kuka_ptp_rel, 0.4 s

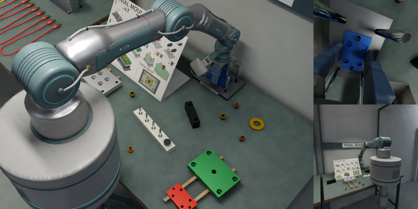R joints 4 90 43 0 51 -95, 722 -45 29, -8 1 -100, -100 -1 8, 57. Torso joints 438. Base. Camera -174 -593 1156, 43 44 -79, 71 -70 0

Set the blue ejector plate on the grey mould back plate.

PTP_REL {A1 0.25, A2 -1.02, A3 2.46, A4 -0.03, A5 -1.45, A6 -0.23}
GRIP(47.3)
